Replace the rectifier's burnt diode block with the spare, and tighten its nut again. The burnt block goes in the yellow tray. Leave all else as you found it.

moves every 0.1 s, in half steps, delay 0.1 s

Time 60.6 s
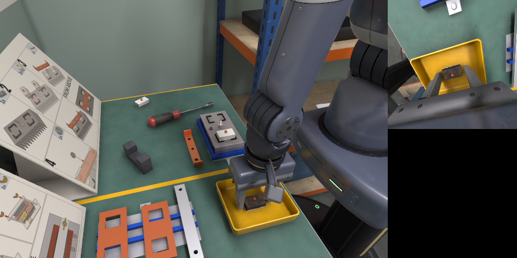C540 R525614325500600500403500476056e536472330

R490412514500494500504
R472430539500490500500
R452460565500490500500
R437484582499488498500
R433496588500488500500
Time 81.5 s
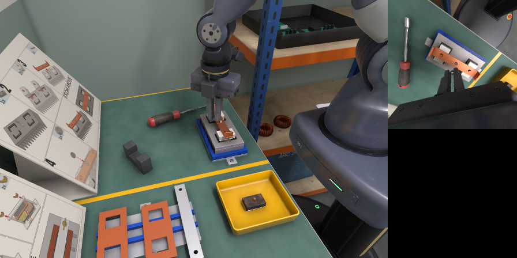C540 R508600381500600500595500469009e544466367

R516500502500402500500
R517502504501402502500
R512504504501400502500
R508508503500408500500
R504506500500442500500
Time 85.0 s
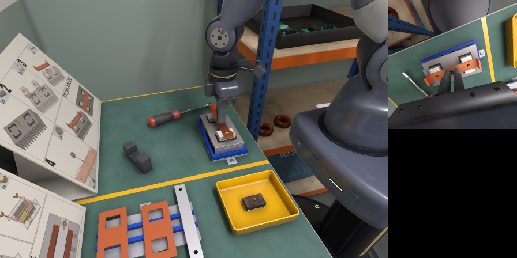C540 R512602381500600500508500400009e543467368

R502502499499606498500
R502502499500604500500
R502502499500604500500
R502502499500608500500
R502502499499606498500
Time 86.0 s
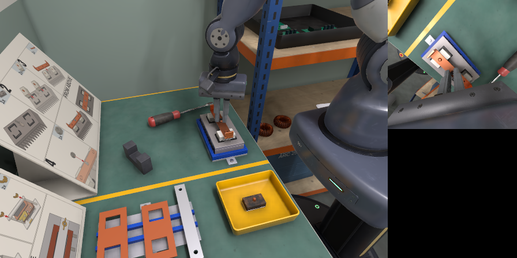C540 R512602381500600500405500531009e543467368

R502502499499606498500
R502502499500606500500
R502502499500606500500
R502502499499598498500
R502502499499562498500
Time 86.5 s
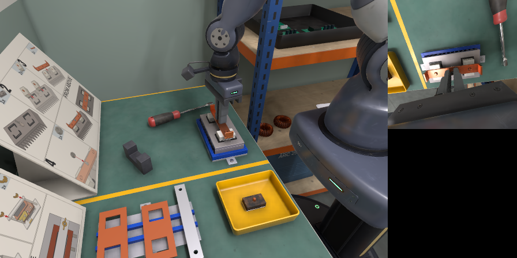C540 R512602381500600500472500596009e543467368

R502502499500524500500
hold
hold
R502502499499500498510
R502502499499500498506
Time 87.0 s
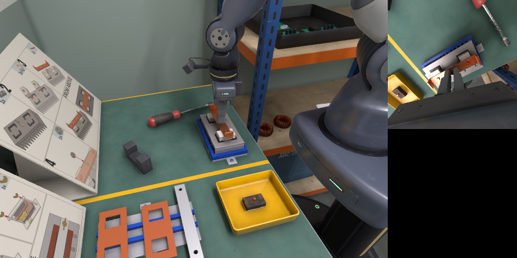C540 R512602381500600500500500600009e543467368

hold
hold
hold
hold
hold
hold
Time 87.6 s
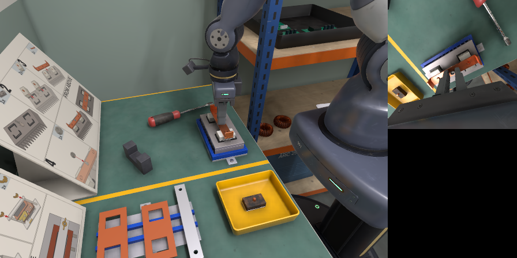C540 R512603381500600500500500600015e543467368

R501498502501492502500
R500498500501454502500
R500500500500416500500
R500500500500396500500
R500500500500392500500
R502498499500392500500
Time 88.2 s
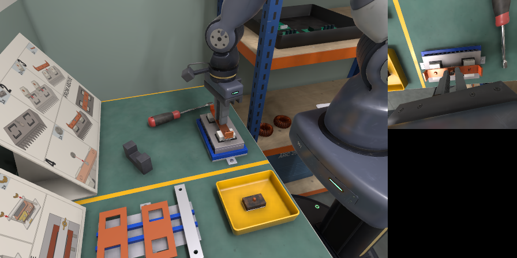C540 R512603381500600500441500581015e543467368

R502498499498394501500
R500500500498392501500
R500500500501394502500
R500500500501392502500
R503498501500392500500
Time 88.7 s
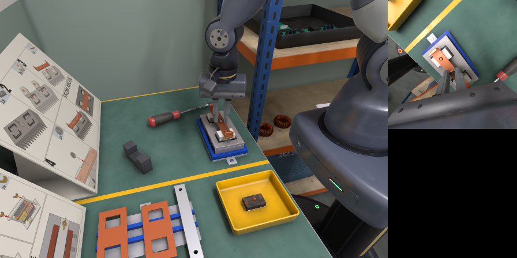C540 R512603381500600500400500503015e543467368

R501500502500392500500
R500500500500394500500
R500500500500392500500
R500498500500394500500
R502500499500394500500
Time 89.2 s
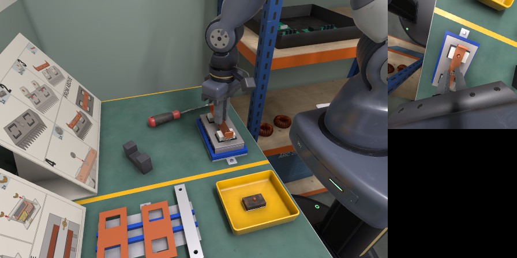C540 R512603381500600500453500412015e543467368

R502500499501392502500
R500500500499394503500
R500498500500394500500
R500500500500392500500
R500500500500392500500
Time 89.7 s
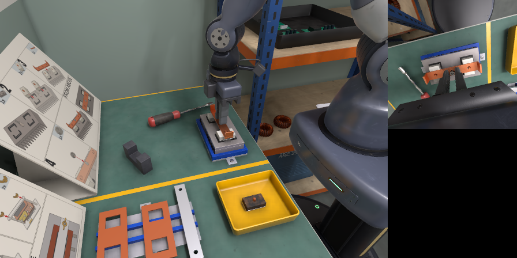C540 R512603381500600500539500408015e543467368

R501500502500394500500
R502498499501392502500
R502498499501392502500
R500500500500392500500
R500500500500394500500
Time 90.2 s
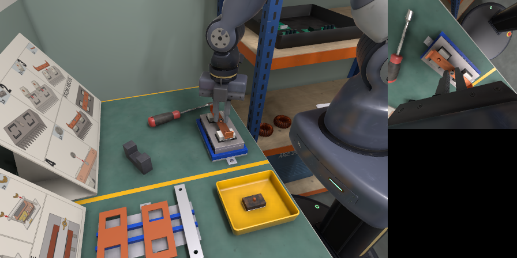C540 R512602381500600500600500495015e543467368

R500500500500402500500
R502498499500438500500
R500500500500476500500
hold
R501500502500502500485
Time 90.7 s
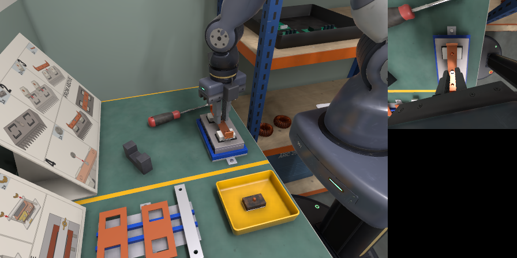C540 R512603381500600500586500551015e543467368

hold
hold
R502498499
R502498499500506500500
R502498499500544500500
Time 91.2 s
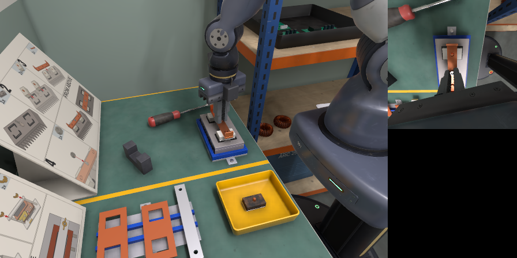C540 R512603381500600500586500550009e543467368

R502498499500586500500
R502498499500604500500
R502498499500606500500
R502498499500608500500
R502498499499606498500
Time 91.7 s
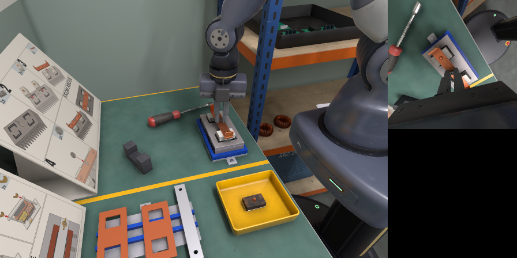C540 R512603381500600500598500480009e543467368

R502498499499606498500
R502498499499608498500
R502498499500608500500
R502498499500606500500
R502498499499608498500
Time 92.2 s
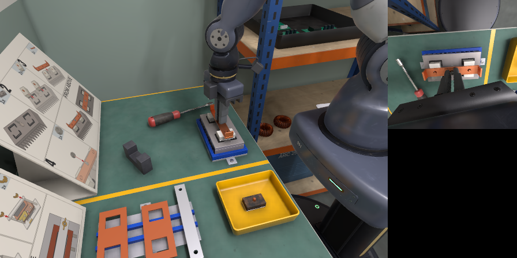C540 R512603381500600500536500407009e543467368

R502498499499606498500
R502498499500608500500
R502498499500608500500
R502498499498608501500
R502498499498606501500
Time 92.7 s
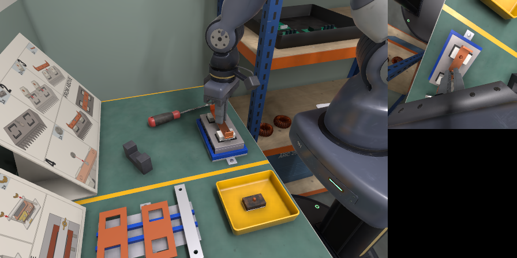C540 R512603381500600500433500426009e543467368

R502498499499608498500
R502498499499608498500
R502498499500608500500
R502500499500606500500
R502498499499606498500
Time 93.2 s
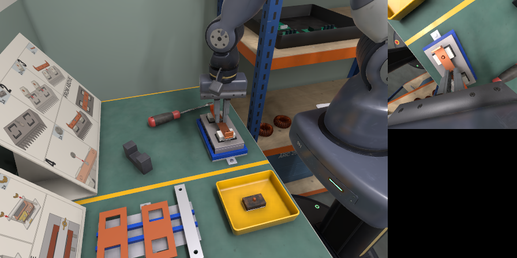C540 R512603381500600500402500518009e543467368

R502498499499606498500
R502500499500608500500
R502500499500608500500
R502500499499606498500
R502500499499600498500
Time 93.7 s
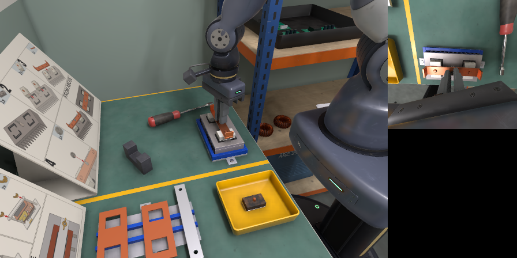C540 R512603381500600500453500588009e543467368

R502500499500562500500
R502500499500522500500
hold
hold
R502498499500500500510
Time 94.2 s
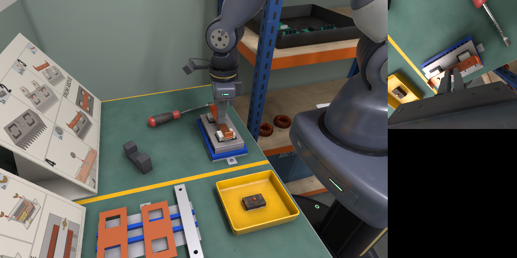C540 R512603381500600500499500600009e543467368

R502498499500500500506
hold
hold
hold
hold
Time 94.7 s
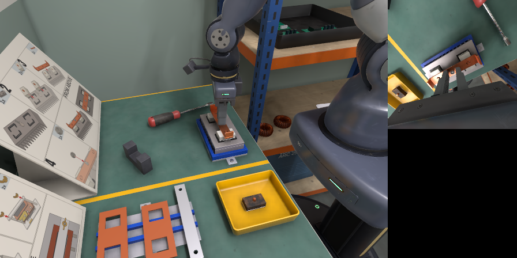C540 R512603381500600500499500600019e543467368

R500500500
hold
R500500500500492500500
R500500500500456500500
R500500500500416500500
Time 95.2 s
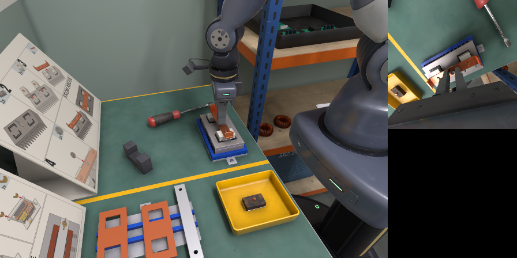C540 R512603381500600500485500599015e543467368

R500500500500396500500
R503498501500392500500
R503498501500392500500
R500500500498394501500
R500500500498392501500
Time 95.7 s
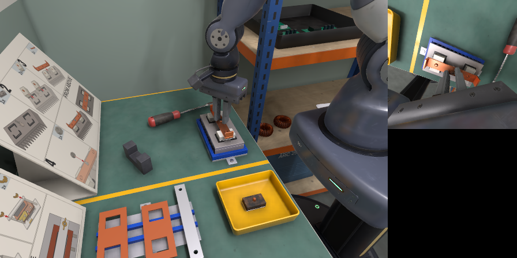C540 R512603381500600500409500542015e543467368

R500500500501392502500
R502500499501394502500
R502500499500392500500
R500498500500392500500
R500498500500394500500
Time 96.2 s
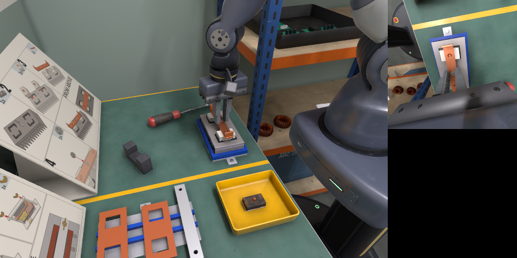C540 R512603381500600500411500454015e543467368

R500500500500394500500
R500500500500392500500
R500500500498392501500
R500498500498392501500
R503500501501392502500
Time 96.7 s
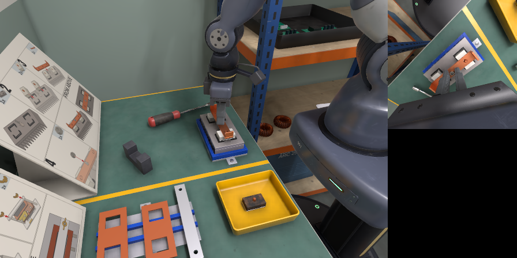C540 R512603381500600499491499400015e543467368

R503500501501392502500
R500500500500394500500
R500498500500394500500
R500500500501392502500
R502500499501392502500
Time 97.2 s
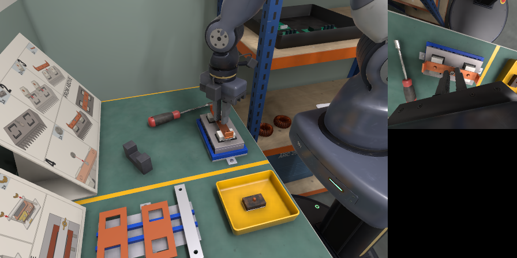C540 R512603381500600500579500439015e543467368

R502500499500394500500
R500498500500392500500
R500498500500392500500
R500500500501400502500
R500500500501436502500
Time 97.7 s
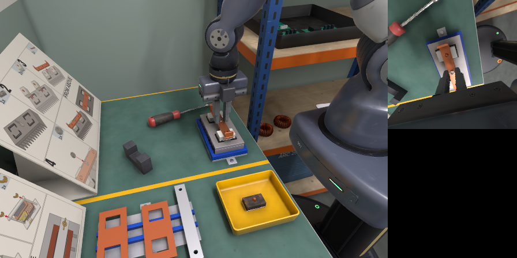C540 R512603381500600500594500534015e543467368

R503500501500478500500
hold
R500500500500500500485
hold
hold
hold
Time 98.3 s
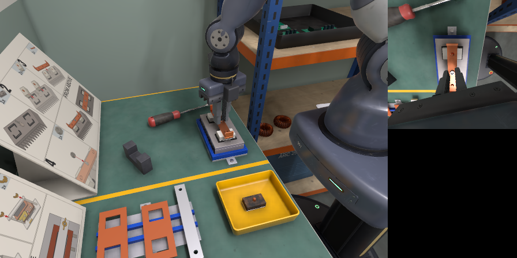C540 R512603381500600500586500551012e543467368

hold
hold
R502498499500508500500
R502498499500546500500
R502498499500586500500
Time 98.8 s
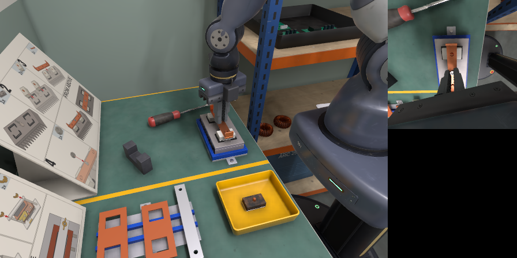C540 R512603381500600500592500538009e543467368

R502498499499604498500
R502498499499606498500
R503498501500606500500
R503498501500608500500
R503498501499608498500
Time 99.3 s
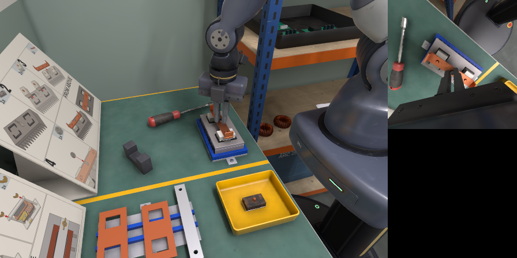C540 R512603381500600500588501452009e543467368

R502498499499606498500
R502498499500606500500
R502498499500608500500
R502498499497608499500
R502498499497608499500
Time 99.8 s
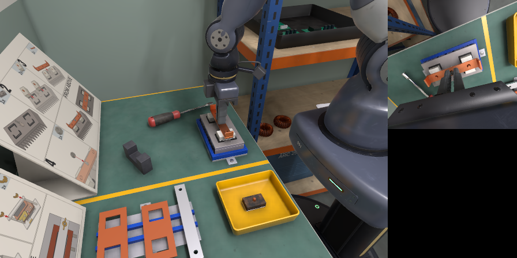C540 R512603381500600500496500400009e543467368

R502498499499606498500
R502498499499606498500
R502498499500608500500
R502498499500608500500
R502498499499606498500
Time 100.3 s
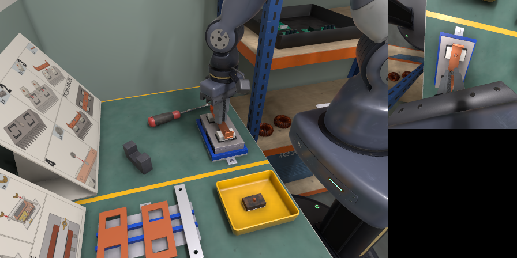C540 R512603381500600500419500441009e543467368

R502498499499608498500
R502498499500608500500
R502498499500608500500
R502498499500606500500
R502498499499606498500
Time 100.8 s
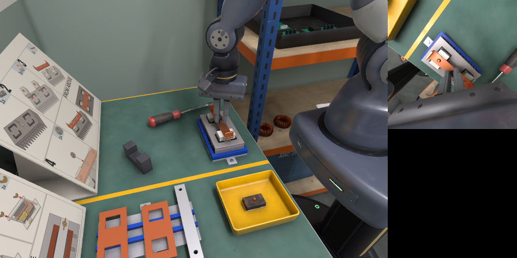C540 R512603381500600500407500537009e543467368

R500498500499606498500
R500498500500608500500
R500498500500608500500
R500498500500600500500
R500498500500564500500
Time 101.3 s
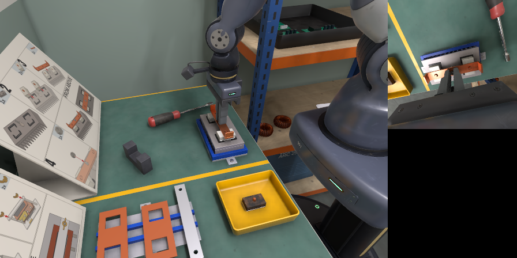C540 R512603381500600500481500598009e543467368

hold
hold
hold
R501498502500500500510
R501498502500500500506
hold
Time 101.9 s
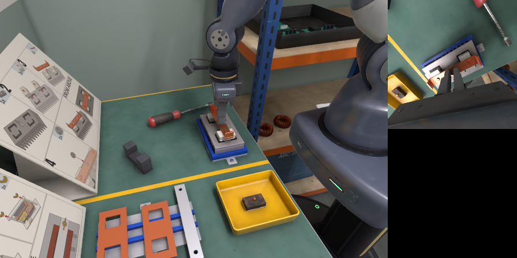C540 R512603381500600500499500600009e543467368

hold
R502500499500476500500
R502500499500434500500
R500500500500404500500
R500500500500394500500
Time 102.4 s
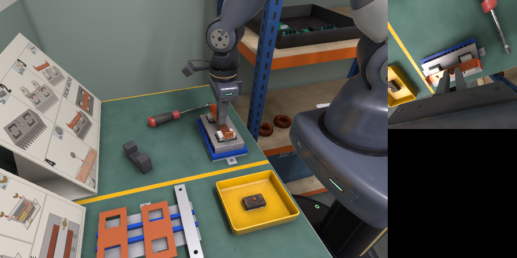C540 R512603381500600500468500595015e543467368

R500500500500392500500
R502500499501392502500
R502500499501392502500
R500498500500394500500
R500498500500394500500
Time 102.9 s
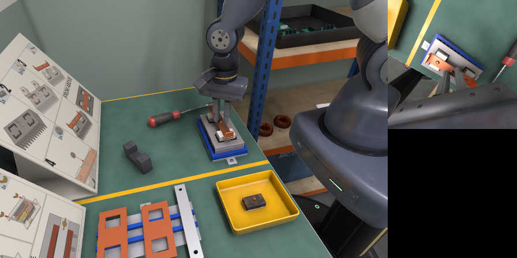C540 R512603381500600500405500532015e543467368

R500500500500392500500
R502500499500392500500
R500500500498394501500
R500500500498394501500
R500500500500392500500
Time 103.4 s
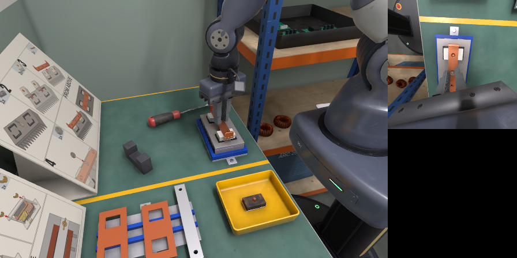C540 R512603381500600500422500438015e543467368

R502498499501392502500
R502498499501392502500
R501500502500392500500
R500500500500392500500
R500500500500392500500
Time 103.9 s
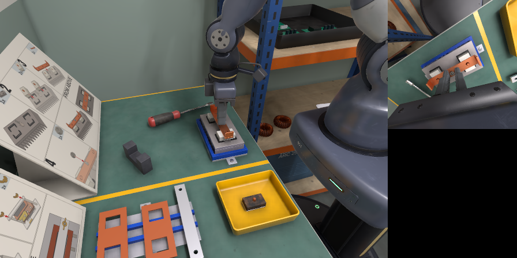C540 R512603381500600500511500401015e543467368

R502498499501394502500
R500500500501394502500
R501500502500394500500
R501500502500392500500
R502498499500392500500
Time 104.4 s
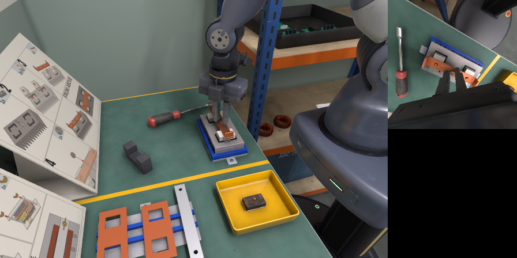C540 R512603381500600500590500456015e543467368

R502498499501392502500
R500500500501392502500
R500500500500418500500
R500500500500460500500
hold
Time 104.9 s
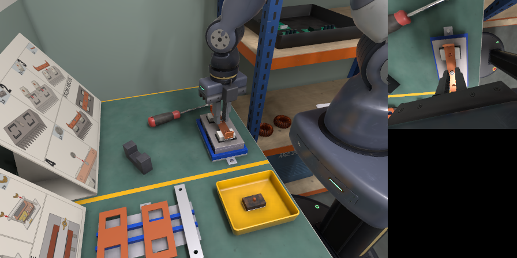C540 R512603381500600500588500547015e543467368

hold
R500498500500500500485
hold
hold
hold
